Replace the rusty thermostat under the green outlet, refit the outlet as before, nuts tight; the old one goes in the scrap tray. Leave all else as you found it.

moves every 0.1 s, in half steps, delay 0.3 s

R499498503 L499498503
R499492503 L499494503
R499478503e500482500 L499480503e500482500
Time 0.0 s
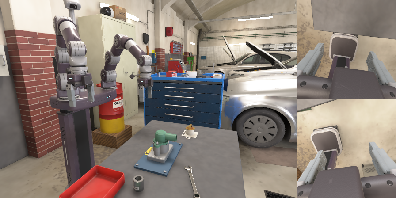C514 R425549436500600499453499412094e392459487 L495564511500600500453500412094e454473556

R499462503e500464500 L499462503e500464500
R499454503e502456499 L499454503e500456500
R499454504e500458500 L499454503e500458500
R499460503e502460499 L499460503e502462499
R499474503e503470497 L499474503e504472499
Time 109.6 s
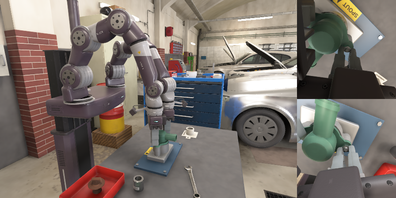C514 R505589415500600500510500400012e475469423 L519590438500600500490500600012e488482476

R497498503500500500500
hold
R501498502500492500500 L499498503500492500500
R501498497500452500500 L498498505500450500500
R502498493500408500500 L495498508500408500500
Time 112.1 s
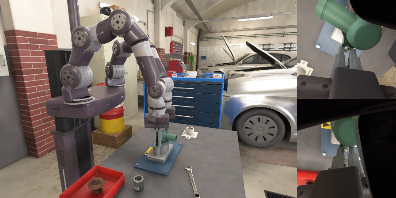C514 R507589413500600499598499482012e476470422 L517590440499600500402499517012e487481477

R493498509498604501500 L502498493500604500500
R495498508500588500500 L500498494500588500500
R496498506500552500500 L499498498500552500500
R497498503500518500510 L498496501500518500510
R496498501500502500506 L497496503500502500506
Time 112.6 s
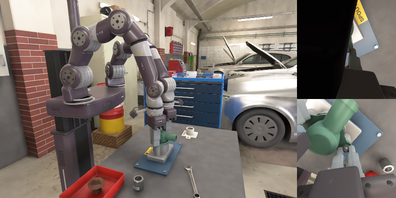C514 R505589415499600499533499405012e475469423 L519590438499600501467499594012e488482476

hold
hold
R501498502500492500500 L499500503497492499500
R501498497500452500500 L498500505499452498500
R502498493500408500500 L495498510500408500500
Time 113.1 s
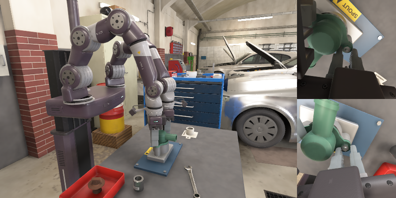C514 R505589415499600500510500400018e475469423 L519590438500600501490499599018e488482476

R504498492502388499500 L493498511500388500500
R504498494502384499500 L493498509500384500500
R508498497499384498500 L489498506498384501500
R510498498499384498500 L489498506498384501500
R509498501500384500500 L489498504501386502500
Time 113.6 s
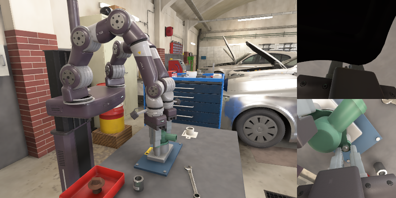C514 R506589414499600500563500422018e475469422 L518590439500600500437500578018e488482476

R507498502500386500500 L488498502501388502500
R508498504499396498500 L489498500500396500500
R506498504499414498482 L491498499500412500482
R503496503500450500500 L494498500500448500500
R499496503500482500500
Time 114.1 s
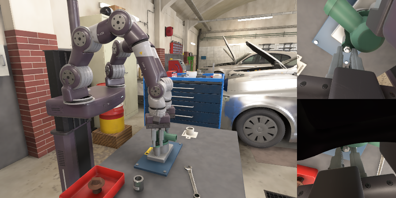C514 R508589413500600500598500520018e476470422 L516590440500600500402500480018e487480477

hold
R496496501500510500500 L501498502500508500500
R494496500500550500500 L503498503500548500500
R489498498500592500500 L506498506500592500500
R487498500500612500500 L510498503499612498500
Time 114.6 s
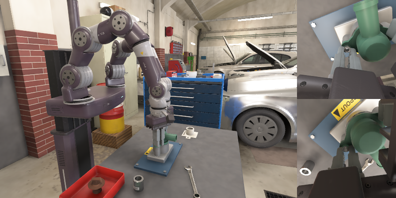C514 R509589414500600500581500559012e477470422 L515590440500600500419500442012e486480476

R487498500500614500500 L509498501499616498500
R487498505501614502500 L508498499499616498500
R488498507501616502500 L508498497500616500500
R490498508501616502500 L507498495500614500500
R491498510501614502500 L504498494499614498500
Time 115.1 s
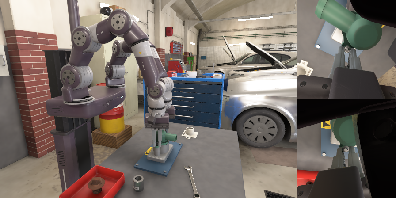C514 R507589413501600500598499482012e476470422 L517590440499600500402499518012e487481477

R493496509501604502500 L502498495499604498500
R495496508501588502500 L501498496500588500500
R496496506500552500500 L499498498500552500500
R497496503500518500510 L498498501500518500510
R496496501500502500506 L497498503500502500506
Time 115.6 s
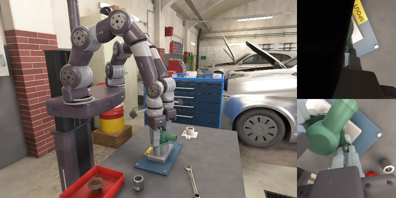C514 R505589415500600500532500405012e475469423 L519590438500600500467500594012e488482476

hold
R499498503
R501500502500492500500 L499500503500492500500
R501500497500452500500 L498500505500452500500
R502498493500408500500 L497498510500408500500
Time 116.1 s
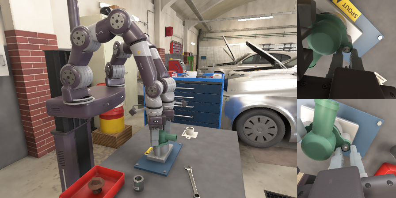C514 R505589415500600500510500400018e475469423 L519590438500600501490499599018e488482476

R504498492500388500500 L493496511498388501500
R504498494500384500500 L491498510500384500500
R508498497499384498500 L490498508500384500500
R508498499499384498500 L489498504500384500500
R509498501500384500500 L488498502500384500500
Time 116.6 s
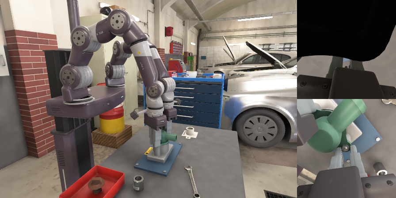C514 R506589414499600500563500422018e476470422 L518590439499600500437500578018e488482476

R509498501500386500500 L488498502500386500500
R508498504500396500500 L490498502500396500500
R506498504500412500482 L491498499500412500482
R503498503499448498500 L496498499498450501500
R499498503 L498498501498484501500
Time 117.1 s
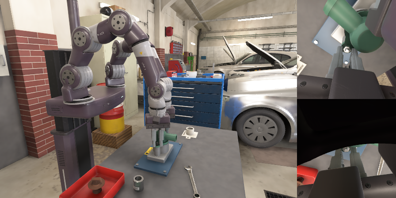C514 R508589413500600500598500520018e477470422 L516590440500600500402500480018e487480477

L499498503500498500500
R496498501500510500500 L501498502500508500500
R494498500500550500500 L503498503500550500500
R489498500500592500500 L508498504500592500500
R487498500500612500500 L510498503500612500500
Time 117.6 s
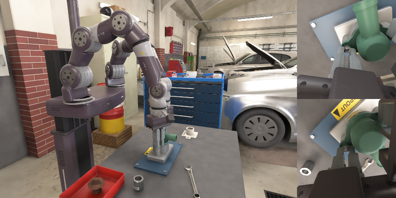C514 R509589414501600499581500559012e477470422 L515590440500600500419500441012e486480476

R486498503501618502500 L509498501499616498500
R487498505501618502500 L508498499499616498500
R488498507500614500500 L508498497499616498500
R490498508500616500500 L507498495499618498500
R491498510500614500500 L504498494500616500500
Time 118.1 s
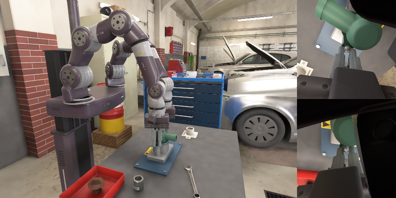C514 R507589413500600499598500482012e476470422 L517590440499600500401499517012e487481477

R493498511500604500500 L502498493500604500500
R495498508500586500500 L500498494500588500500
R496498506500552500500 L499498498500554500500
hold
hold
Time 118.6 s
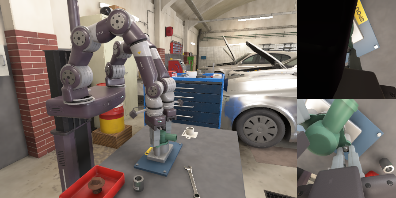C514 R505589415500600499532500405012e475469423 L519590438500600501467499594012e488482476

L497498503
R498498501500500500510 L497498503500500500510
R498498501500500500506 L497498503500500500506
hold
hold
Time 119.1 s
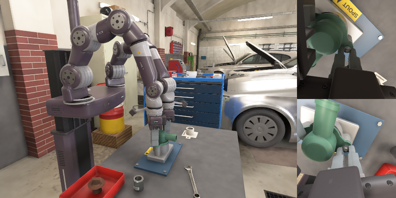C514 R505589415500600500510500400012e475469423 L519590438500600501490499599012e488483476

R499498503500492500500 L499498503500492500500
R499498498500450500500 L498498505500452500500
R502498493500406500500 L495498508500408500500
R504498492500388500500 L493498511500388500500
R504498494500390500500 L493500509500388500500
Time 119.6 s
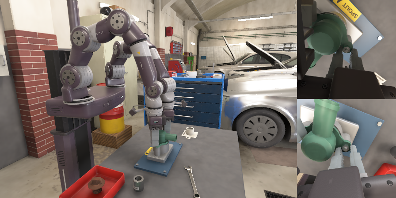C514 R505589415500600500517500401018e475469423 L519590438500600501483499599018e488482476

R506498498500414500500 L494500506500414500500
R504498499500444500482 L495498504500446500482
R500498500499472498500 L497496503500472500500
R499498503499492498500 L497498503
hold
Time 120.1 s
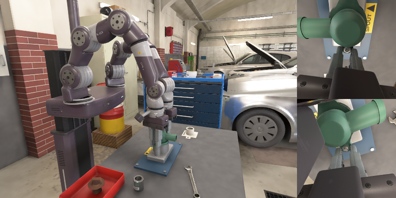C514 R506589413499600500585500448018e476470422 L518590440499600500415499552018e488481476

R497498503500506500500 L499498503499506498500
R495498504500538500500 L500498500499536498500
R493498505500564500500 L504498499500564500500
R495498504500546500500 L502498499500548500500
R497498503500518500500
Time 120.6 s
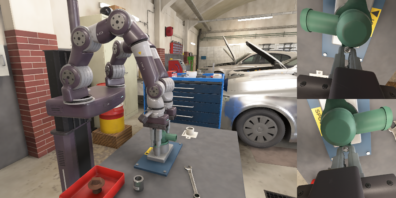C514 R507589413500600500589500454012e476470422 L518590440500600500411500546012e488481476

L499498503500504500500
hold
hold
R499498503500500500510 L499498503500502500510
R499498503500500500506 L499498503500502500506
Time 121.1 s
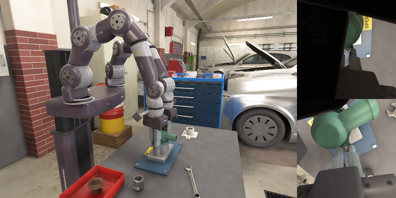C514 R506589414500600500573500432012e475470422 L518590439500600500427499568012e488482476

hold
hold
L498498501
hold
R498494501 L496494501
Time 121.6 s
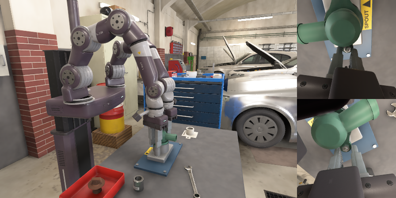C514 R506589414500600500573500432022e475470422 L518590439500600500427499569018e488482476

R498470501 L497474503
R498444501500500500540 L498452505500500500540
R506430494500496500540 L498432513500498500540
R518434479500490500540 L501428527500498500537
R537466455500478500519 L507444555500496500500
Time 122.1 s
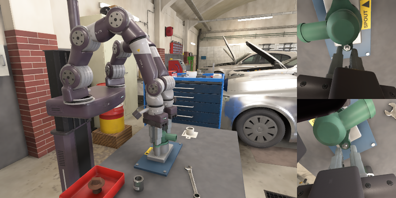C514 R506585413500600500573500432018e474468422 L518586439500600500427499569018e487480477

R557500433498466501500 L511468583500492500500
R569524415498454501500 L514484603500490500500
R577532406500446500500 L514488616501488502500
R577536402499444498500 L512490621503486501500
R574536403499446498500 L511490619502484499500
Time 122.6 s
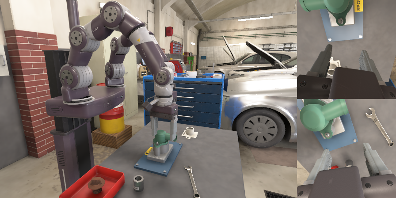C514 R515576401500600500585500448070e472464419 L520573453500600499424501565060e485468487

R565532415499458496500 L511490619502484499500
R551524435497472497500 L511492619503484501500
R530514464497486497500 L512492621503484501500
L514490621502486499500
L512490621502486499500
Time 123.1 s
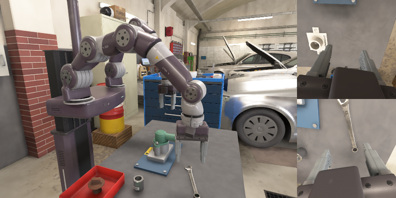C514 R534585376499600501600501491070e484485403 L525570485500600499416500554060e485459505

L511490619502488499500
L511492607504490501500
L510494588504494501500
L506496551
L500498519502498499500
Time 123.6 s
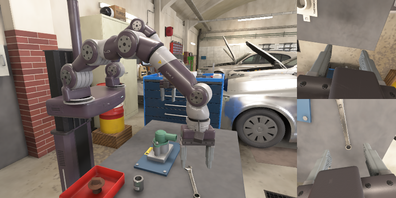C514 R537586373500600500600500494070e486490401 L530568516500600498410500543060e485456521

R497498499
hold
hold
hold
hold
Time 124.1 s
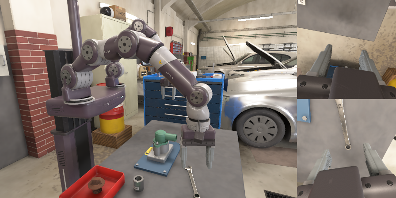C514 R537586373500600499600500494070e486490401 L531567525500600500409500541060e486456526

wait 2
R499526503500498500460
R498558505
R496578506 L499500498
R497582503500500500500
R497568503
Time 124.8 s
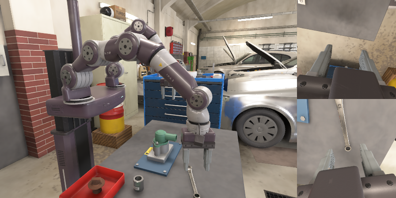C514 R537591373500600500600500495040e487492401 L531567525500600500409500541060e486456526

R498544501
R498524501 L497498503
R498510501
hold
hold
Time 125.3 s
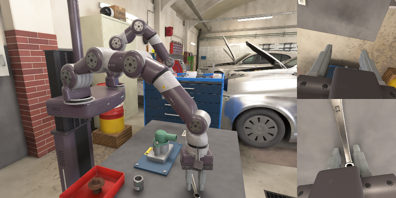C514 R537608374500600500600500495030e490506399 L531567525500600500409500541060e486456526

R498500501500500500470
hold
hold
hold
hold
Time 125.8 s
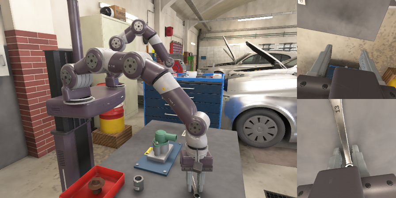C514 R537609374500600500600500495013e490507399 L531567525500600500409500541060e486456526

hold
R496464501
R496424501501498502500
R498390501501490502500
R496378501500486500500
R487390505502484499500
R472414512503484501500
